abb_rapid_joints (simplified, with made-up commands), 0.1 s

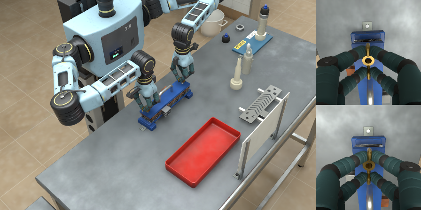R joints 92 44 -83 127 -84 96 85, 349 -106 111, 0 0 -100, -100 1 0, 0, tips 18 -7 130, 19 10 131, -19 8 130, -19 -8 130. L joints 109 45 -100 128 -77 85 78, 349 115 112, 0 0 -100, 100 -6 0, 0, tips 18 7 130, 19 -9 131, -19 -8 130, -19 9 130. Torso joints 681. Base. Camera 1099 -805 1162, -49 50 -72, 74 67 -5
T_ROB_R: MoveAbsJ [91.7,43.5,-83.1,127.4,-84.2,95.6,85.1], v10, fine, tool0;
T_ROB_R: g_MoveTo 0.1;
T_ROB_R: Set_thumb [18.4,-6.6,130.5];
T_ROB_R: Set_index [18.6,9.8,130.7];
T_ROB_R: Set_middle [-18.6,8.5,130.3];
T_ROB_R: Set_ring [-18.6,-8.0,130.0];
T_ROB_L: MoveAbsJ [109.0,45.2,-99.8,128.4,-77.4,84.8,78.1], v10, fine, tool0;
T_ROB_L: g_MoveTo 0.1;
T_ROB_L: Set_thumb [18.5,7.4,130.4];
T_ROB_L: Set_index [18.6,-8.9,130.8];
T_ROB_L: Set_middle [-18.6,-7.7,130.4];
T_ROB_L: Set_ring [-18.6,8.7,130.4];
Set_torso [681.2];
Set_base [0.0,0.0,0.0];

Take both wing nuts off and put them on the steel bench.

T_ROB_R: MoveAbsJ [90.8,43.3,-81.6,127.2,-84.2,96.7,52.1], v60, fine, tool0;
T_ROB_R: g_MoveTo 0.0;
T_ROB_R: Set_thumb [18.4,7.3,123.5];
T_ROB_R: Set_index [18.6,-12.0,119.1];
T_ROB_R: Set_middle [-18.6,-11.1,119.6];
T_ROB_R: Set_ring [-18.6,11.0,120.0];
T_ROB_L: MoveAbsJ [111.2,44.9,-101.4,128.2,-76.1,83.9,110.7], v100, fine, tool0;
T_ROB_L: g_MoveTo 0.0;
T_ROB_L: Set_thumb [18.5,-6.8,123.9];
T_ROB_L: Set_index [18.6,13.7,118.2];
T_ROB_L: Set_middle [-18.6,13.5,118.9];
T_ROB_L: Set_ring [-18.6,-11.5,119.7];
